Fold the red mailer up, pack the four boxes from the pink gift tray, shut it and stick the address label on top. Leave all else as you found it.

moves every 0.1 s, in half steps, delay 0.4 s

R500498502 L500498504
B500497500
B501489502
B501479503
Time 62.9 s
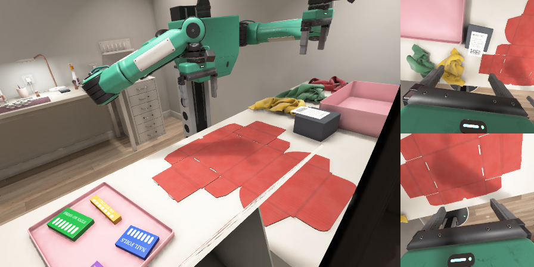C527 R495556421500600500420499440110e411539428 L600529452500600500420500440110e638513527

R496500500 B502468505
B503457506
B504448508
B504442508
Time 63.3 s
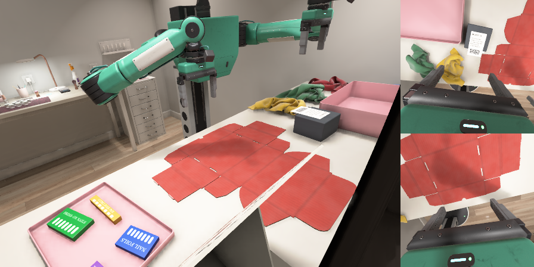C527 R493556419499600499420499440110e408539425 L598529450500600500420500440110e635513525

B504437509
L500498502 B505433510
B505431510
B505431510
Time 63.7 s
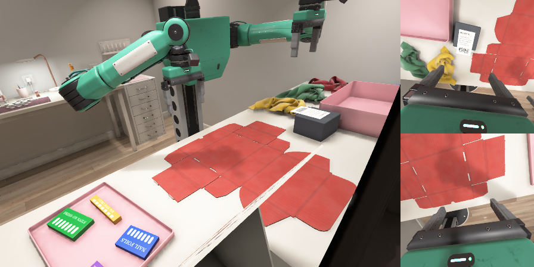C527 R480556405499600500421499438110e396539410 L584529438500600500421500438110e620513515

B505432510
B505435509
B504442508
B503448508
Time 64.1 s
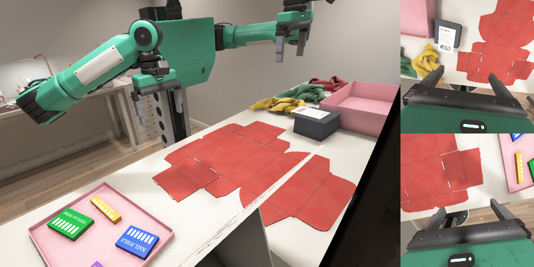C527 R463557386500600500423500436110e379539389 L566529422500600500423500436110e600513499

B503456507
B502466505
B502477503
B501488501
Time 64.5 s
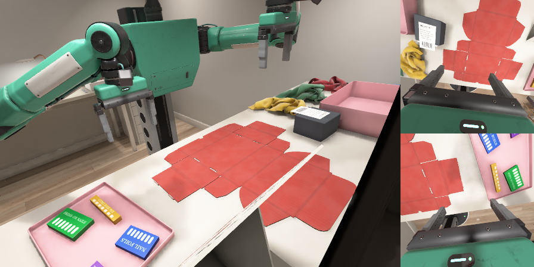C527 R449557368500600500425500434110e364539369 L551529407500600500425500434110e582513486

hold
hold
hold
hold
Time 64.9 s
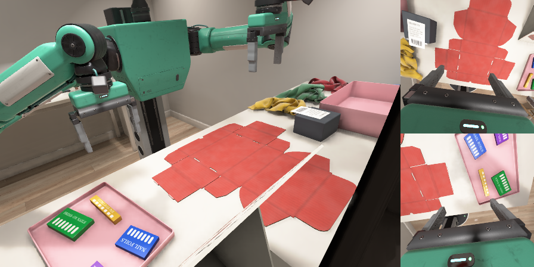C527 R442557361500600500425500433110e359539360 L544529401500600500425500433110e575513480

L498498500
R500498504
R506498508502502498500
R511500515506502496500
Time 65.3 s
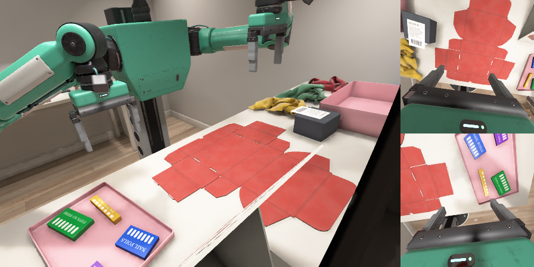C527 R443556361500600500425499433110e358539361 L544529401500600500425500433110e575513480

R517502521510504492500e502498498
R523504531515508489500e500496500
R528502539519512487500e500498500
R534500548525514485500e502500500
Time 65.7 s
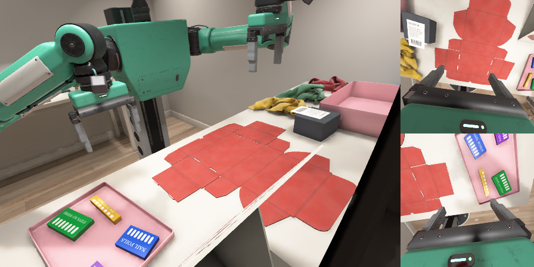C527 R444557362501600502425502434110e358539361 L545529401500600500425500433110e575513480

R540498556531518483500e500500500 L500500504
R545494564537522482500e500498500
R549486570543526482500e500498500
R551476574551530484500e500498500
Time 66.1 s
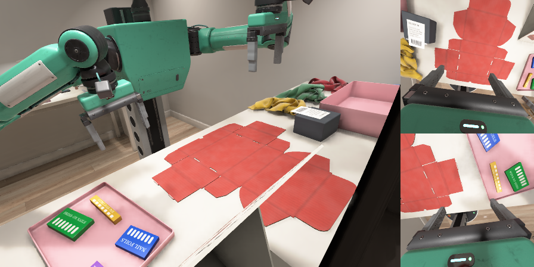C527 R449558370510598515421517441110e358539361 L544529401500600500425500433110e575513480

R553466576559534487500e496502502
R557454577565540489500e498500502
R557442571572544493500e498496502
R559430563580546500500e498498500
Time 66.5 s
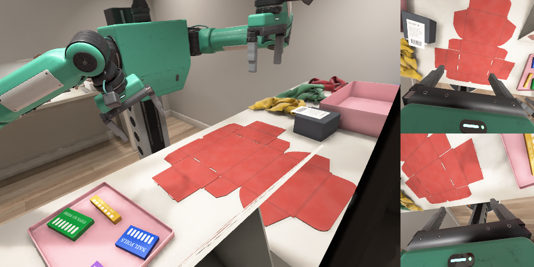C527 R459556383526588540416541466110e357538361 L544529401500600500425500433110e575513480

R560422547586550504500e498498502
R563416529594552510500e496498502
R562414507601554516500e494500504
R563416483607554523500e496500502
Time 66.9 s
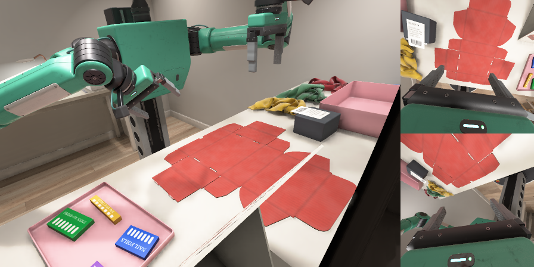C527 R471544398546559567414549516110e356537361 L544529401500600500425500433110e575514480

R562426457611554527500e496498502
R561442433615554531500e496498502
R560458413619552533500e500498500
R559474398623550535500e506500496
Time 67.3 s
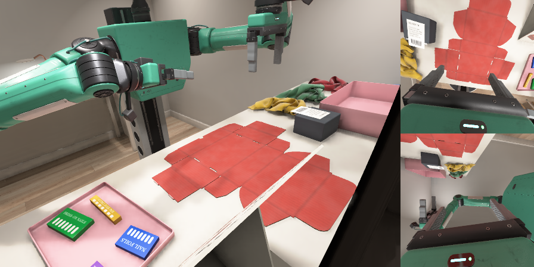C527 R484527400569516570428506569110e355536362 L544529401500600500425500433110e575513480

R557490390627548536500e516496491
R553506390627546534500
R547522396627546534500
R538542408625546534500
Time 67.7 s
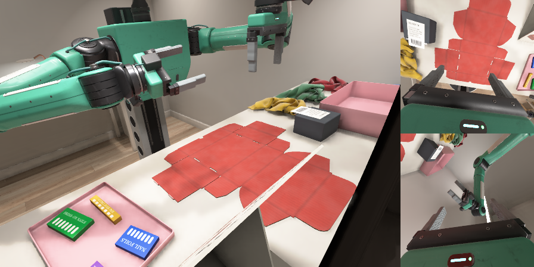C527 R497518382591487539464430562110e355535361 L544529401500600500425500433110e575513480

R528564421623546533500e535486484
R515580439617546535500
R502590456613548535500e535484486
R489598475604548537500e533482485
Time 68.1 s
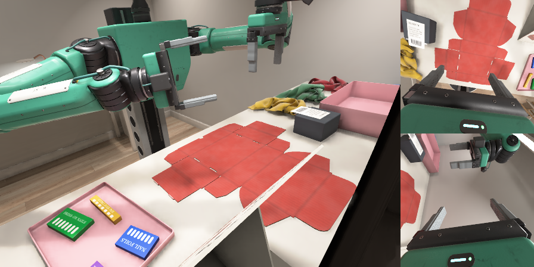C527 R507522360600496498495401485110e360534359 L544529401500600500425500433110e575513480

R478598495594548538500e533478485
R466594508588550542500e533482487
R457584522580550544500e533480487
R449574532568548543500e531480489
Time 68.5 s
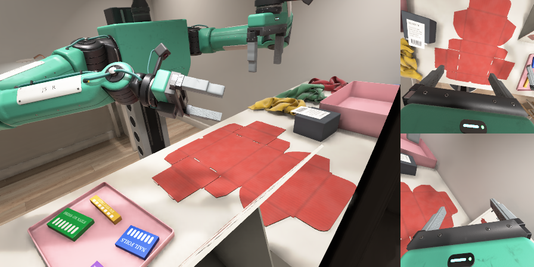C527 R508541350591533476499444417110e366530356 L544529401500600500425500433110e575513480

R442562539560546543500e528482491
R440550543552542542500e526482493
R440540543544538542500e526484493
R442526541536534542500e524484493
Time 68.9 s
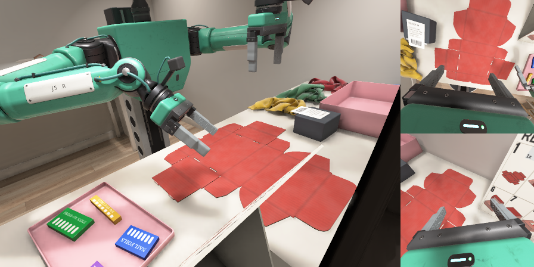C527 R500560353566572479474495403110e371526354 L544529401500600500425500433110e575514480

R444520540530532539500e522486493
R448510536524528535500e522486495
R455506532521522531500e514486495
R463498526515518525500
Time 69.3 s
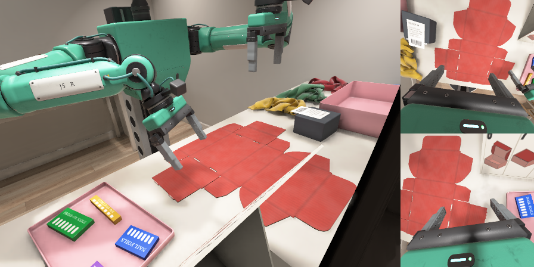C527 R487569361537593492446514417110e375523353 L544529401500600500425500433110e575513480

R471498521511514521500
R479494515507510514500
R485498511506506510500
hold
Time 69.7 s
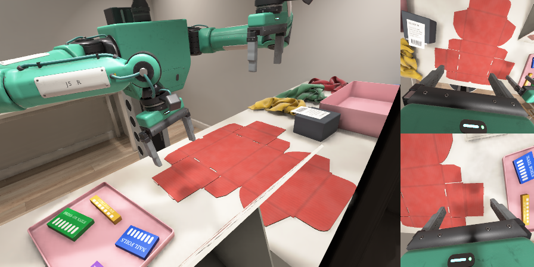C527 R477571368514599502429512430110e378520352 L544530401500600500425500433110e575514479

hold
hold
hold
R500498504
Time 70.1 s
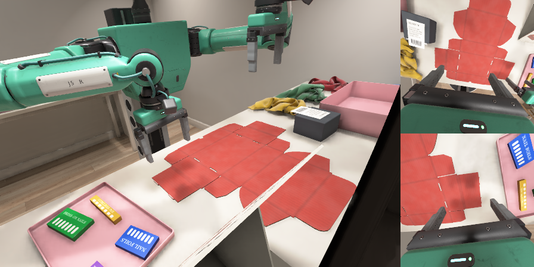C527 R474571370507600506425509434110e379519352 L544529401500600500425500433110e575514479

R500496506
hold
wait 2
R502524504498500500494 L537528486498500502494e511478521
R502550504 L571556471496500506500e518460535
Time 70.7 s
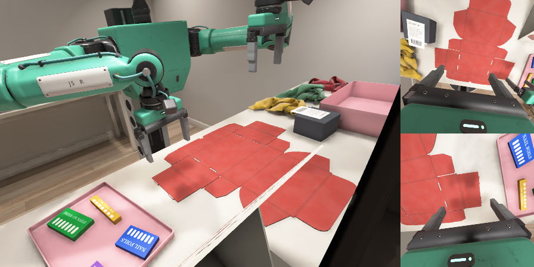C527 R474571370507600506425509434110e379519352 L544529401500600500425500433110e575514479

R504564506 L590572466494500506500e515474527
R506562506500502500500 L584574466494500506500e507510512
R504560506 L573576469494500504500
R502556504 L565578471496502504500
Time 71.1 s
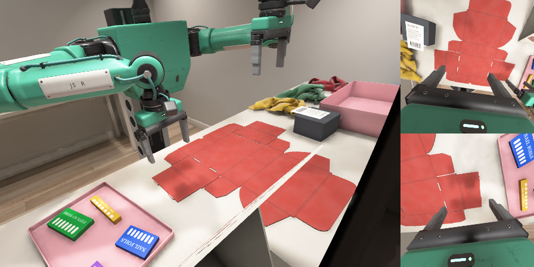C527 R474576370507600505425509434104e379521352 L551535398498600499425498434104e577510483

R500536506 L555580474496502502500
L547582476496500502500
L539584480
L531584483
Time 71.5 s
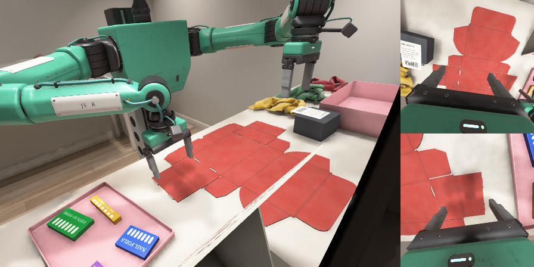C527 R475589371506600506425509435104e380526352 L567551391495600496425493434104e578514484

L525586485
L519590485
L515594489
L510588492
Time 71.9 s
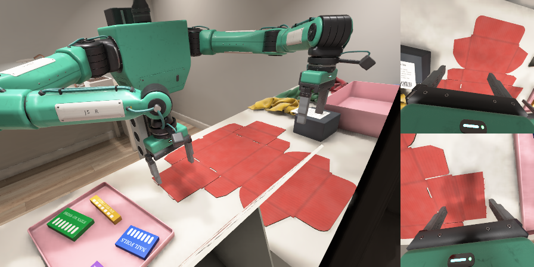C527 R475591371507600506425509435104e380527352 L576569386493600495425491434104e576523482

R500498502 L504554498
L500518500
R500498502
hold
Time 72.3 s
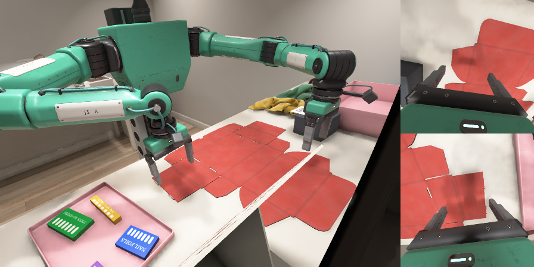C527 R475591371507600506425509435104e380527352 L579588383493600495425492434104e573533479

hold
hold
L502496504
hold
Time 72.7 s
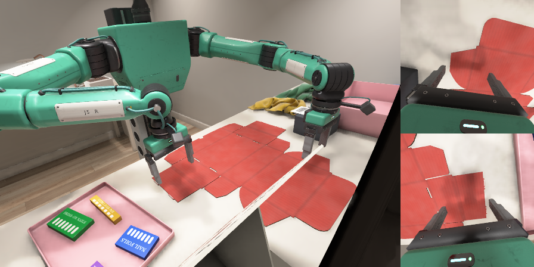C527 R475591371507600506425509435104e380527352 L579591383494600494425492434104e573534479

L500496504
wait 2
R498518502 L500520502
R496536502 L502542500
R496538502 L500546500
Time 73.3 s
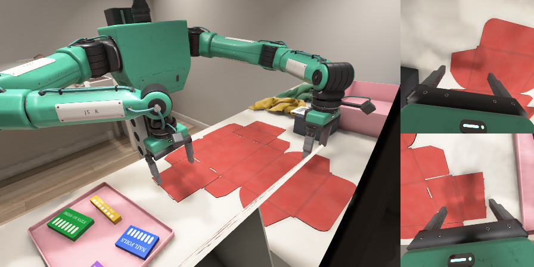C527 R475591371507600506425509435104e380527352 L580590383494600494425492434104e573534479

R498528502 L500530500
R502516506 L496514500
R506504508 L494502498
R508500508498500502500 L490502496500502500500
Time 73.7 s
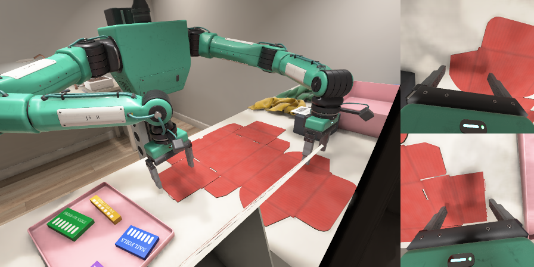C527 R475596371507600506425509435104e380529352 L580597382494600494425492434104e572537478

R508500508496500504500 L488502493502502498500
R506504506496500506500 L490506494504500496500
R502506504494500506500 L494510498504500494500
R500510502496500506500 L496512500502500496500
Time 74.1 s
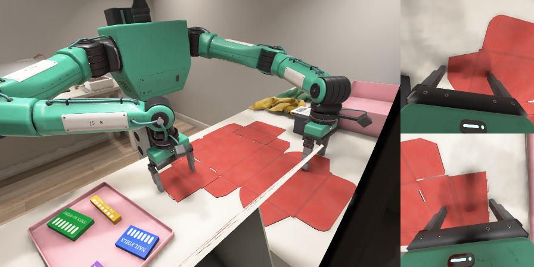C527 R476599372506600505425508435104e382531352 L579599382494600495425492434104e571538477

R500512502498500504500 L496516502502500498500
R500514502498500502500
hold
hold
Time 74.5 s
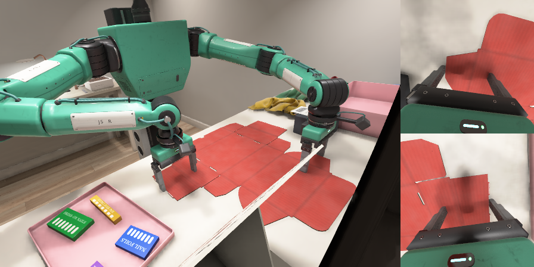C527 R476600373502600501424503435104e386531352 L579600381499600498425498434104e569538475

R500516502496500508495 L496516502504500496495
R500520502494500510500 L496516500508500492500
R500520502494500510500 L496516500508500492500
R500520502492500510500 L496516500508500492500
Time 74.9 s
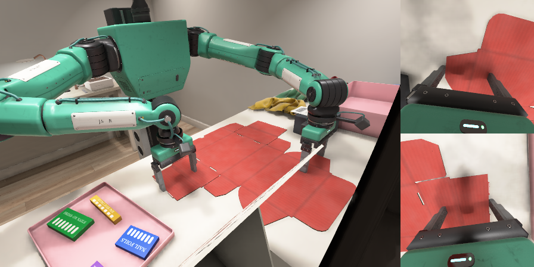C527 R476600373503600501424503435104e385531352 L579600381499600498425497434104e569538474

R502514502485500517500 L494512500513500487500
R502508504481500525500e564490495 L494506500519500481500e474482461
R504506504479500527500 L494504498523500477500
R504506506479500525505 L492504498523500477505
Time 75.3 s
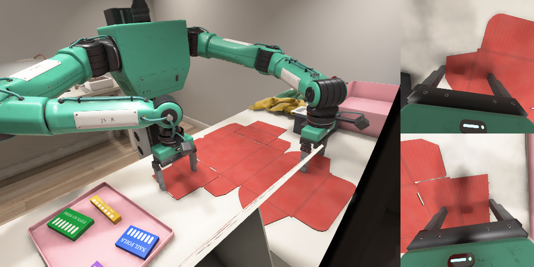C527 R476599373500600499424500435103e387531351 L578599381502600500425502434103e568537473

R506508506481500523500 L492506498519500479500
R506508506483500521505 L492506498517500481505
R506510506485500519500 L492508498517500483505
R506512506487500517505 L490510498515500485505
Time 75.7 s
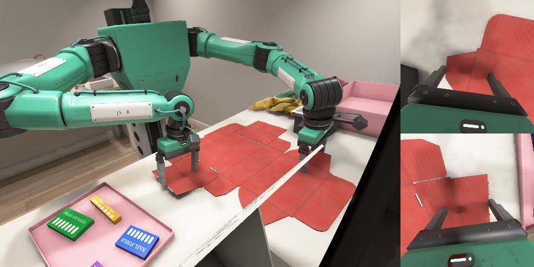C527 R476597373486598487426481436102e398528351 L578597381515598513426520435101e563533466

R506512506487500515500 L492512498513500489505
R506514506489500514505 L492514498510500490505
R506514508489500514505e544494506 L492514498510502490505
R508514508489500512505e544486506 L492514498511502488505
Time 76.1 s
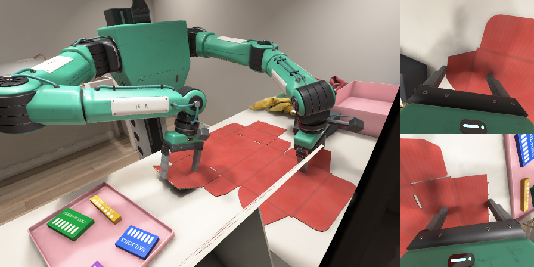C527 R477595373474594477429466439099e408526351 L577595380527594523430535438097e557531459

R506516508491500512505e544488508 L492514498510502490505
R506516506492500510505e538492508 L492514498508500492505
R504518506496500506505e524498505 L494516500506500496505
R504520504500500502505
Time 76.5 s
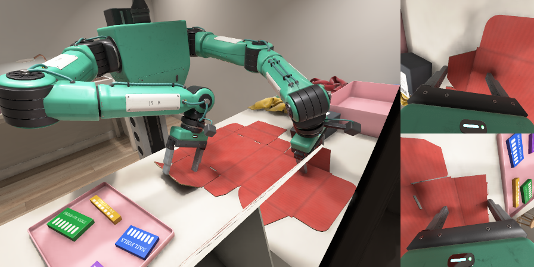C527 R478593374466589470432455442096e416523352 L576593379535589529433545441093e551530455

R502522504502500498505
L496520502500502504500
hold
hold
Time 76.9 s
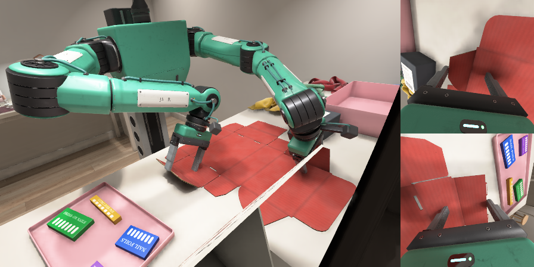C527 R478593375462586466435449444093e421521353 L576593379539586533436551443090e547530452

hold
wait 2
L504502508491502514514
L511486515481502525504
L519492519470500537500
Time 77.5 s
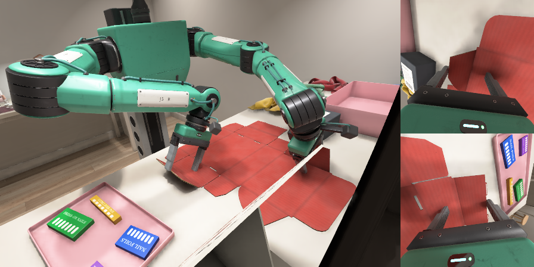C527 R478593375462586466435449444093e420521353 L576593379539586533436551443090e548530452

L521508519464500542500
L517528517464500542500e569528579
L510534510470498535500
L502528502481498523500
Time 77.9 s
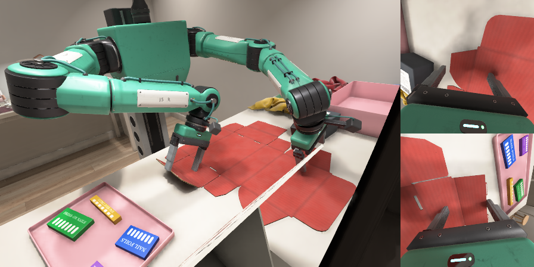C527 R478593375462586466435449444093e420521353 L577591381526594522429534438094e559529461

R500522504502500498505 L494518496489500512500
L486500489
L481486483
L475474479
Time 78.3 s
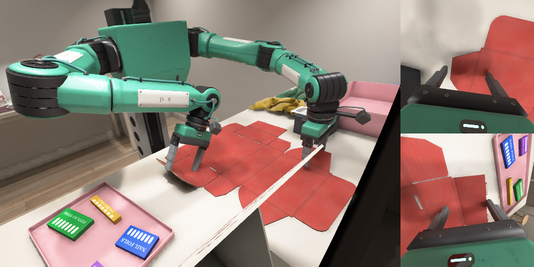C527 R478593375462586466435449444092e420521353 L580597383502600502425503434094e569535474

L469472475500500502500
L457482466
L446496456
L440508451
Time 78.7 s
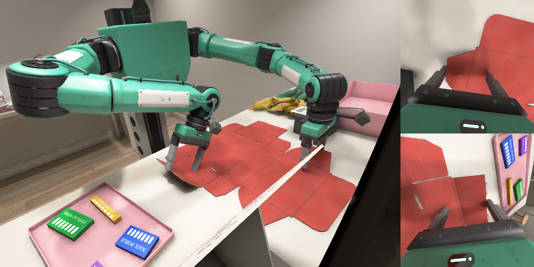C527 R478593375462586466435449444092e420521353 L577595380501600500425501434095e568534472

L442516451
L454520460e456502458
L463524470
L477524481
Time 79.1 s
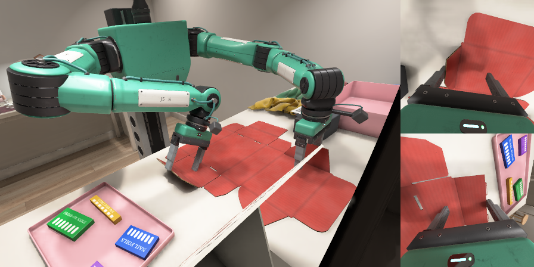C527 R478593375462586466435449444092e420521353 L567592372500600501425501434094e561533464

L488520491
hold
L504498504
L515474515
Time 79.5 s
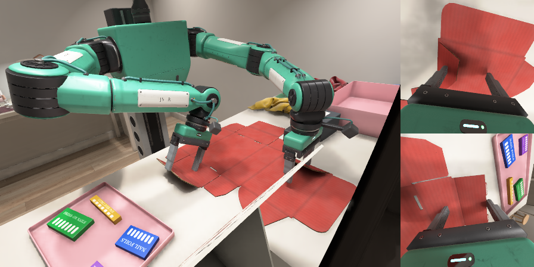C527 R478593375462586466434449444092e420521353 L560596365500600500425501434094e554534458

L525454521
L521464517
hold
R500522502 L500500502
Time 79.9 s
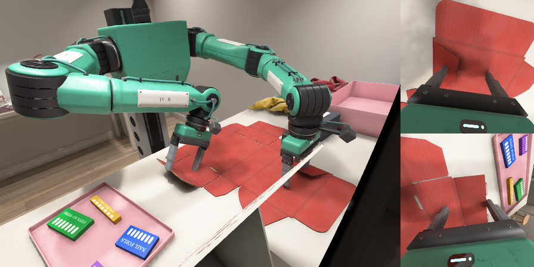C527 R478593375462586466434449444092e420521353 L560595366500600500425500434094e555534459

hold
hold
hold
hold
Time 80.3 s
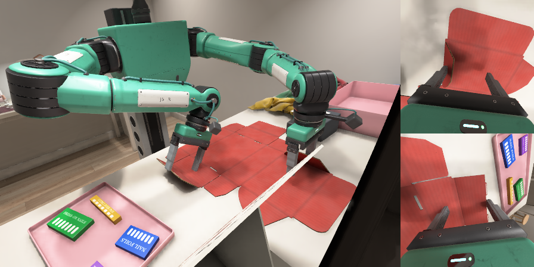C527 R478593375462586466434449444092e420521353 L563591368500600500425500434094e558532461

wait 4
R502482502502498500514 L506480542
R504448502 L510460587
R510444498502500498506e512404507 L515450613e587488604
R520468491504500494500e514416507 L507454616e574486599
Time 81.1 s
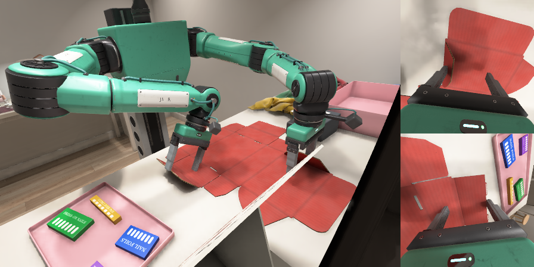C527 R478593375462586466434449444092e420521353 L563591368500600500425500434094e558532461

R547488468511500486500e506470504 L501464612500500502500e560492597
R576504447519500479500e502516498 L499478610500500504500e554500600
R605506429525500473500e510524500 L495488612500500504500
R624506421527500467500e524544503 L493498620500500504500
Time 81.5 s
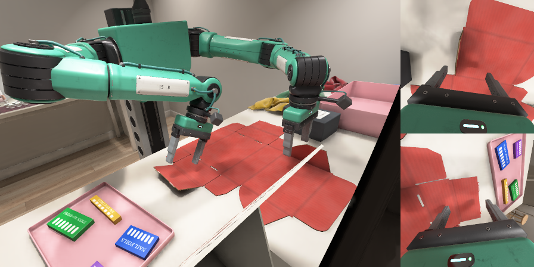C527 R481584373464587468434451443094e421507353 L565582388500600499425500434094e575530481

R632502416528500465500 L486504634498500504500
R630502418528500465500 L482508641498500506500
R617502427525500467500 L480512633498500508500
R599502440521500473500 L481516617498500508500
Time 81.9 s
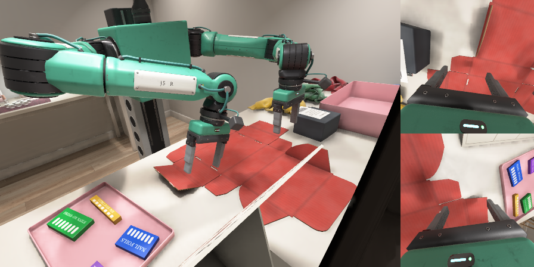C527 R502585360480597484427474437094e423512354 L564580411499600498425498434094e585530503

R566504461513500481500 L484522583498500504500
R539508480507500488500 L488526550
R516522493e518514511 L491534520500500502500
R506536498e514518509 L494540506
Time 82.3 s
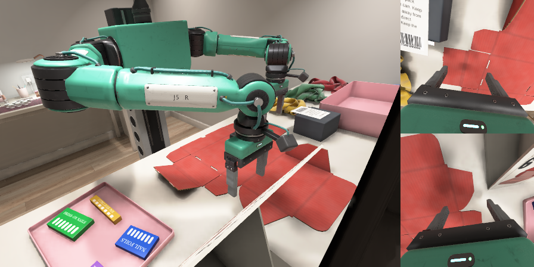C527 R526585344501600502424502435094e434521357 L560582437495600495425493435094e589533529

R500528502e510512504 L496530500
Le500504494
hold
R496498502
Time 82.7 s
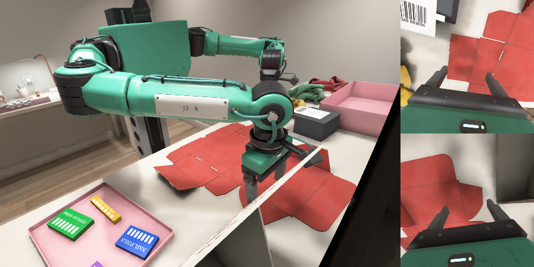C527 R532590342506600505424508435094e438524359 L559589444493600494425491435094e589535536

hold
R498500500
R498498498
R496500498 L498500498
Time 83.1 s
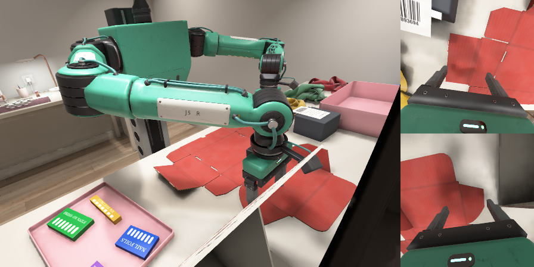C527 R532591342506600505424508435094e439524359 L559591444493600494425491435094e589536536

hold
hold
hold
R498518502500504498510 L508504500500504500510
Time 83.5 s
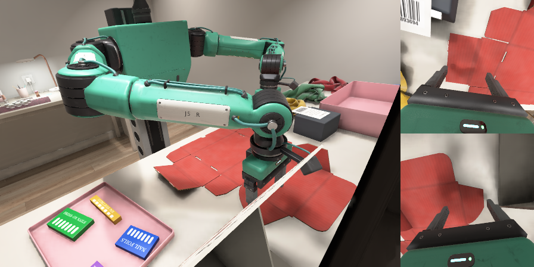C527 R532591341506600505424508435094e438524359 L559591443493600494425491435094e589536536

R496538502500506498500 L518512499500506500500
R496542502500504500500 L516528501
R498530502 L506540500
R502514504 L498534502
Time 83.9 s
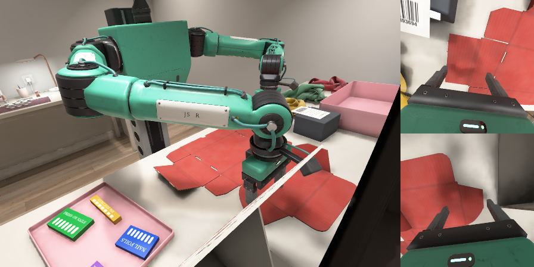C527 R532593341507600505424508436097e438525359 L559591443493600494424491435097e589536536

R504506506 L494518498
R508506508500500500500 L490508494500500498500
R509508512500500502500 L488504491502500498500
R510510510498500504500 L490506492504502496500
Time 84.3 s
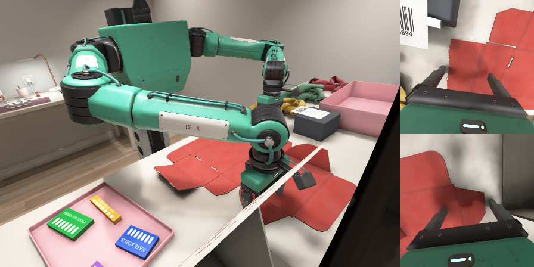C527 R532599341506600505422508437104e439528360 L562598443493600494423491437104e588538536

R506514508498498504500 L494510496504502494500
R506516508498498502500 L496514498504500494500
R500522506 L496518498502500496500
R500524506
